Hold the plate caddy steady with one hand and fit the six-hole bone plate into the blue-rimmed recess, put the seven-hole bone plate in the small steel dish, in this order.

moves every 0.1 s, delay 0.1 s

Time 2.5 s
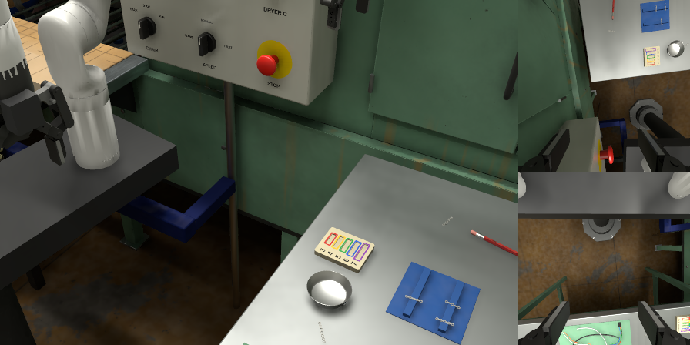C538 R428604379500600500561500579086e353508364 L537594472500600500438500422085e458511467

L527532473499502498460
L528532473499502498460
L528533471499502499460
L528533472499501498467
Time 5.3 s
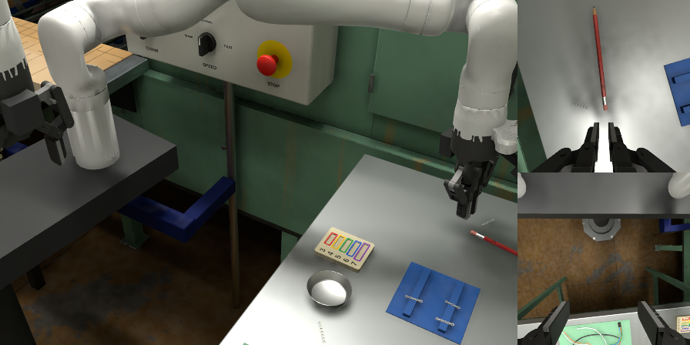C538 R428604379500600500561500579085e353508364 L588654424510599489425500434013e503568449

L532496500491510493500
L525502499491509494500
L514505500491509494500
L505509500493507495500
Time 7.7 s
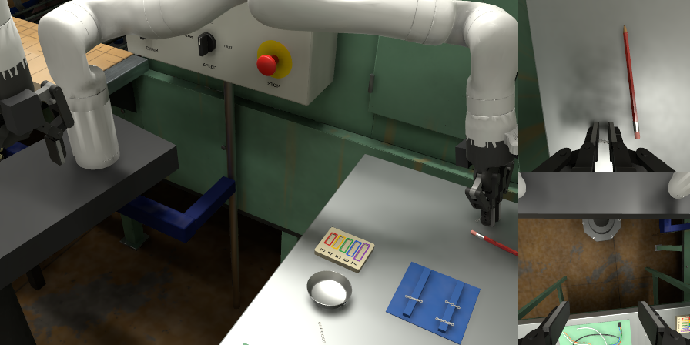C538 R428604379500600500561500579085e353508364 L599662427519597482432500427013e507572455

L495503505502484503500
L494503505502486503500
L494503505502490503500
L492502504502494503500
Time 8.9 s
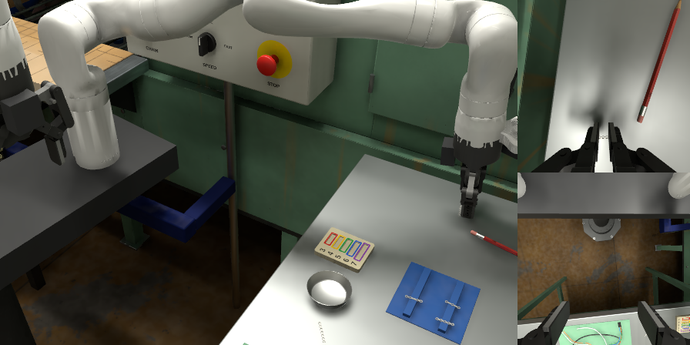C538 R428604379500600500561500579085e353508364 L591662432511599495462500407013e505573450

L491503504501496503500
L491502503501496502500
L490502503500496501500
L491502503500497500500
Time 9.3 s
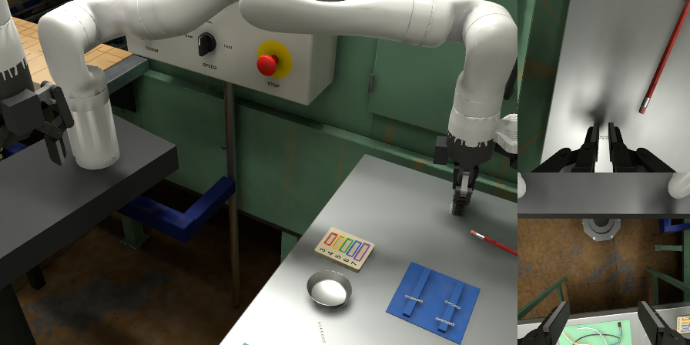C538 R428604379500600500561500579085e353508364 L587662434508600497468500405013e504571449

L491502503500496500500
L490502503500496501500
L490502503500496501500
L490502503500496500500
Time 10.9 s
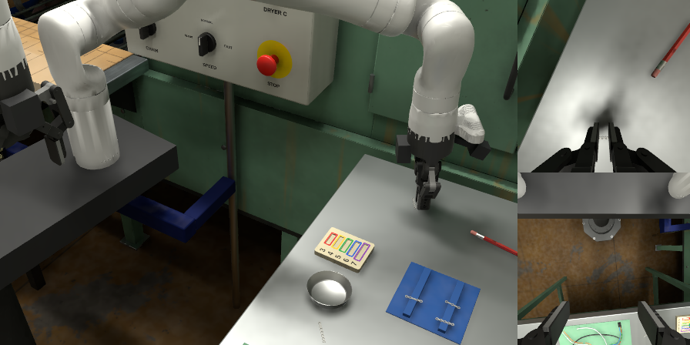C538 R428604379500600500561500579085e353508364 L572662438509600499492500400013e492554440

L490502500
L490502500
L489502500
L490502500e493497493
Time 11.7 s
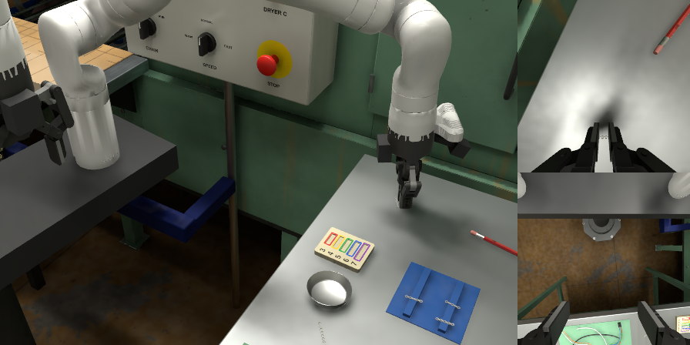C538 R428604379500600500561500579085e353508364 L564662438509600499493500400013e486549436

L490502500
L490502500
L489502499
L489502499
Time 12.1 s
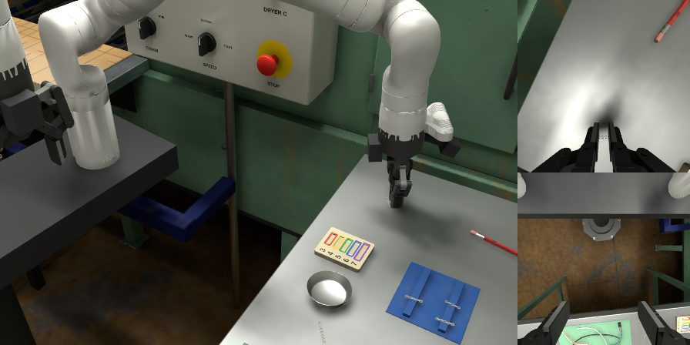C538 R428604379500600500561500579085e353508364 L560662439509600499493500400013e483547435

L489502499
L491502500
L494502500
hold
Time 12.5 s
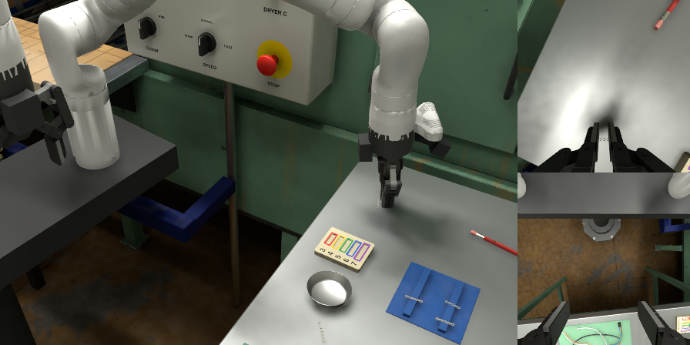C538 R428604379500600500561500579085e353508364 L556662439509600499493500400013e480544434

hold
hold
L497502500
L495502500
L492502500
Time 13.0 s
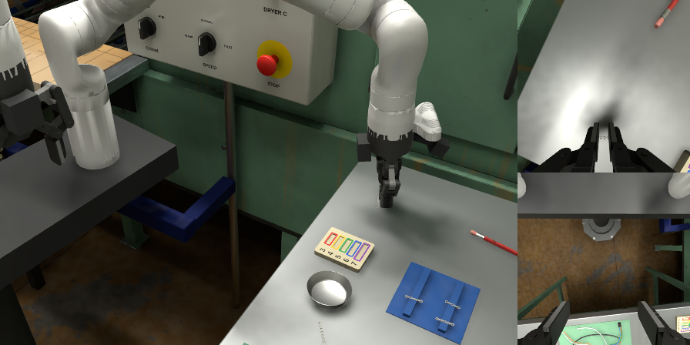C538 R428604379500600500561500579085e353508364 L556662439509600499493500400013e480544434

L490502500
L489502500
L490502500
L490502500
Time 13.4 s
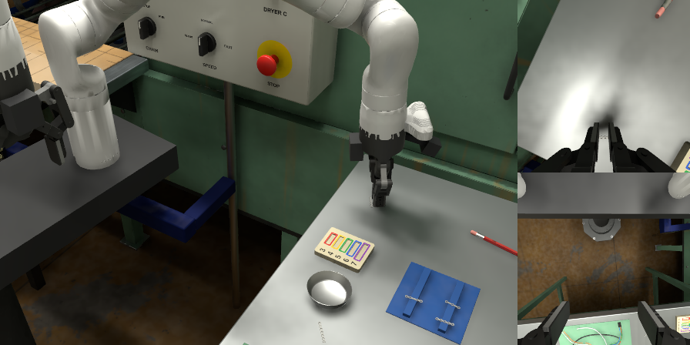C538 R428604379500600500561500579085e353508364 L552662439509600499493500400013e478542434

L490502499500502501500
L491502498500508500500
L493502498500515500500
L493502499500518501500
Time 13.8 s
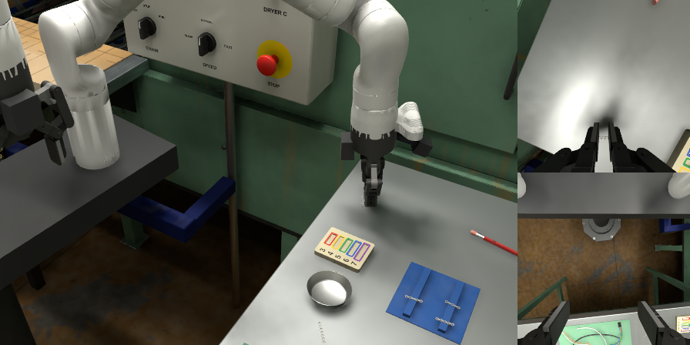C538 R428604379500600500561500579085e353508364 L549662439509600499488500401013e476539435

L493502499500518500500
L493502500500518500500
L493502500500519501500
L494502501500519501500
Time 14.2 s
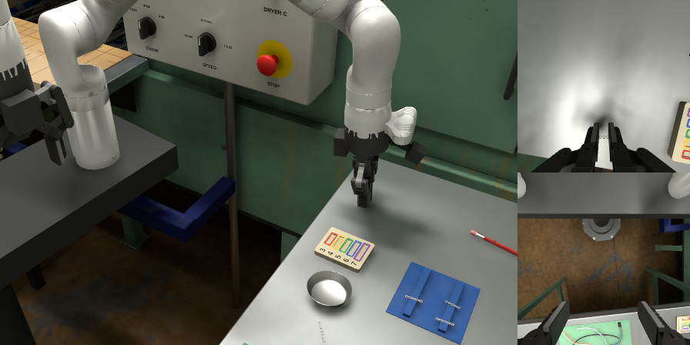C538 R428604379500600500561500579085e353508364 L546662439508600497462500408013e476536438

L494502502500518500500
L494502502500518500500
L494502503500518500500
L494502504500518500500
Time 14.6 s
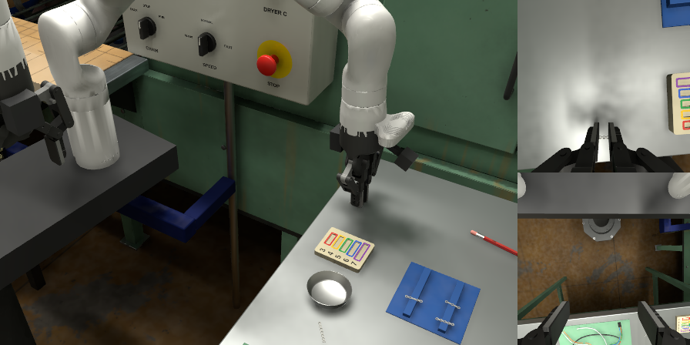C538 R428604379500600500561500579085e353508364 L544662439507600495438500422013e476534443

L494502504500517500500
L496502503500511500500
hold
hold
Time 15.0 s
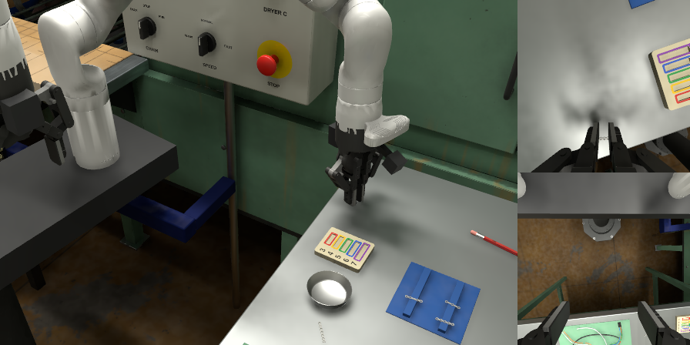C538 R428604379500600500561500579085e353508364 L542662440506600493422500438013e477532447

L499502501500503500500
L497502502500507500500
L496502504500511500500
L495502505500515500500
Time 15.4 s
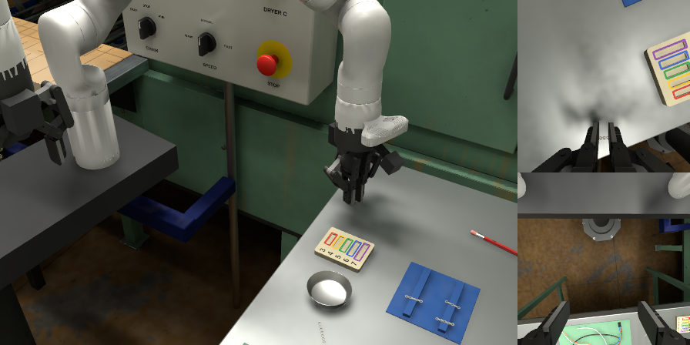C538 R428604379500600500561500579085e353508364 L541662440505600493418500442013e477531448

L496502506500517500500
L496502506501518500500
L496502506501518500500
L497502507500517500500
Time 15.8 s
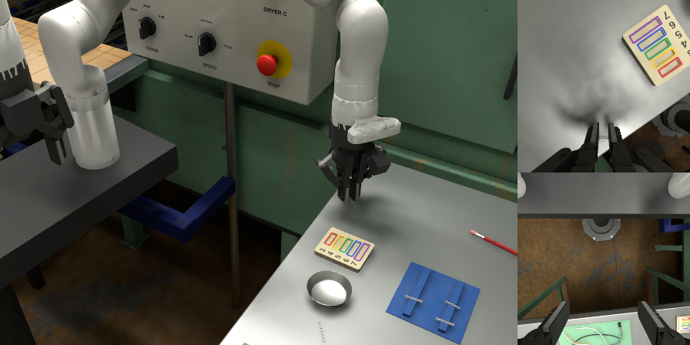C538 R428604379500600500561500579085e353508364 L539662442503600492407500464013e478530452

L498502508500517500500
L498502507500517500500
L498502507501518500500
L499502508501518500500
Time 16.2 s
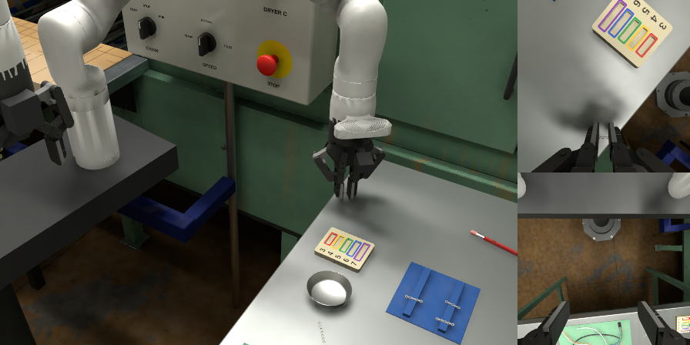C538 R428604379500600500561500579085e353508364 L538662444501600491401500490013e479529457

L499502508500517500500
L500502508500517500500
L500502508500517500500
L500502506500517500500
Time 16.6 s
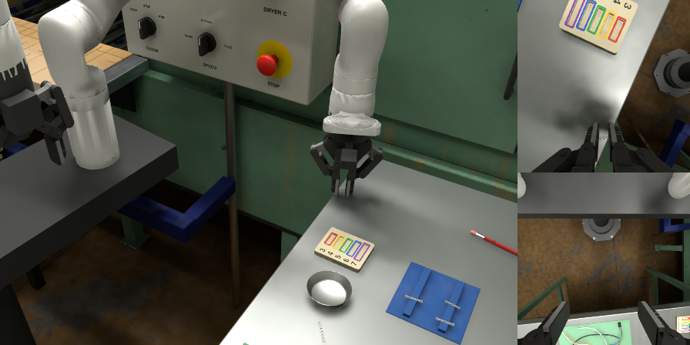C538 R428604379500600500561500579085e353508364 L537662446499600491401500516013e481529461

L501502507500517500500
L501502505500517500500
L501502505501515500500
L501501504501511500500
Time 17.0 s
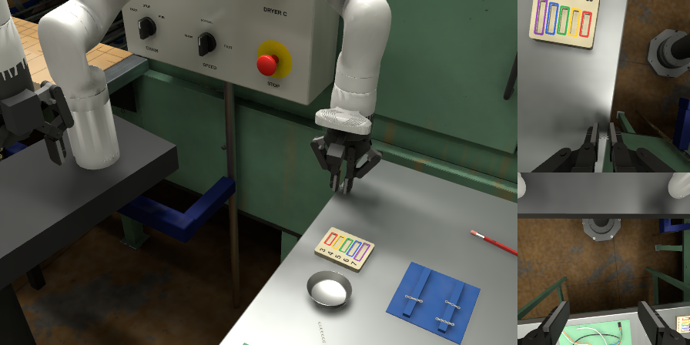C538 R428604379500600500561500579085e353508364 L537662448496600492409500541013e482529464

L501498503500506500500
L500495501
L501493498499505499500
L501493497499510500505
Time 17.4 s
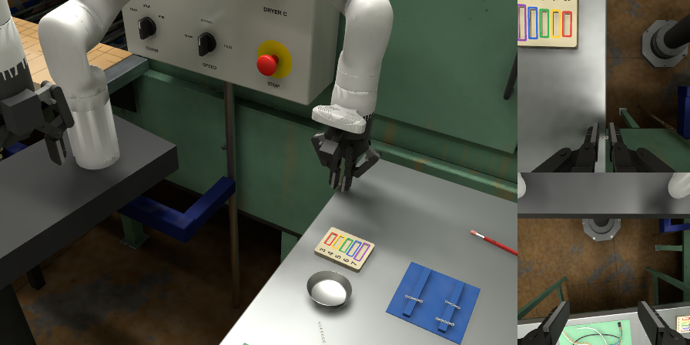C538 R428604379500600500561500579085e353508364 L536662449495600492414499551013e483529465

L500496500500514501500
L500496500499516501500e504501510
L499497500499518501500
L500497503499518501500
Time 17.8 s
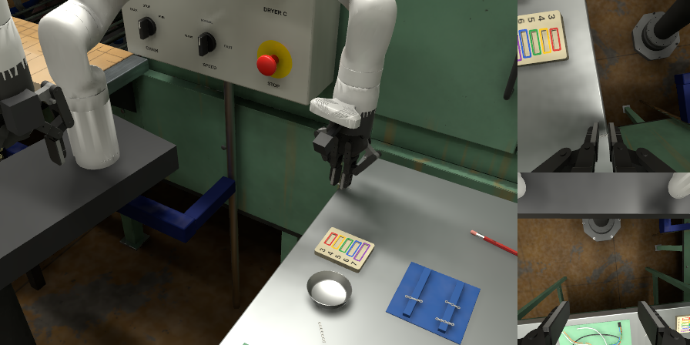C538 R428604379500600500561500579085e353508364 L536659448493599492426500567013e483529468

L498499502499518501500
L500499504499518501500
L499499504499518501500
L499499504499518501500
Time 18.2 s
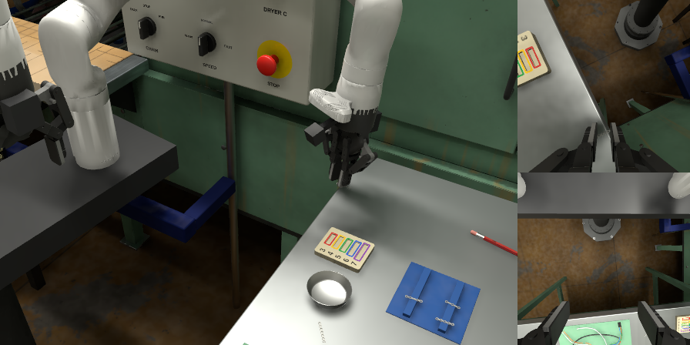C538 R428604379500600500561500579085e353508364 L536658450489599494448500585018e485530471

L499499504499517501500
L500500503500517501500
L499500503500518502500
L499500503500518502500
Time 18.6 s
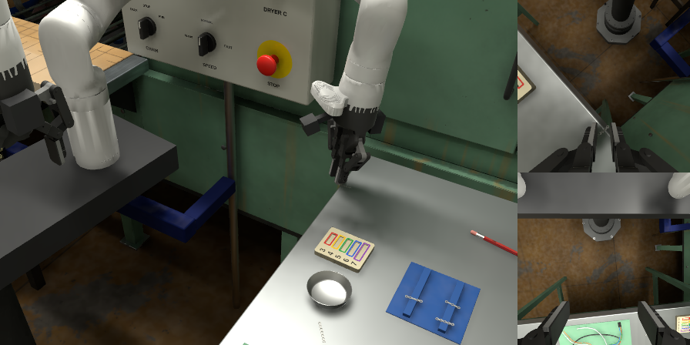C538 R428604379500600500561500579085e353508364 L536658451487599496473500596018e487531474

L500500505500518501500
L499500503500518501500
L499501503500518502500
L499502503500518502500
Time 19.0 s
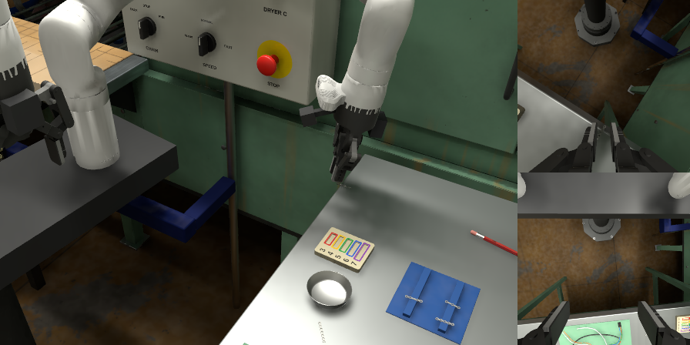C538 R428604379500600500561500579085e353508364 L535658453484599500501500600018e488533475

L500503503500517501500
L499504502501517501500
L500504501501518502500
L500504499500518502500
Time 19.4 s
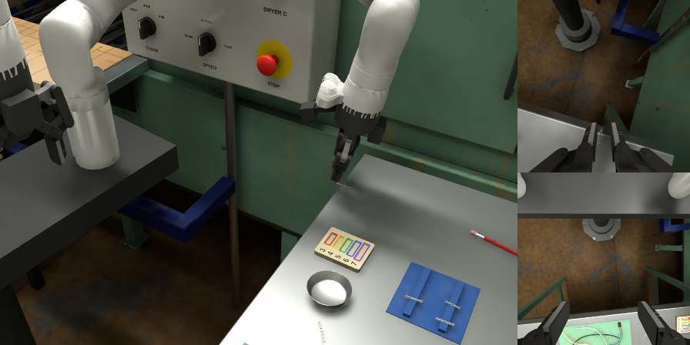C538 R428604379500600500561500579085e353508364 L535659454482598505528500596018e490535475

L501505500500515501500
L500506500501511500500
L500506500501506500500
L499505500
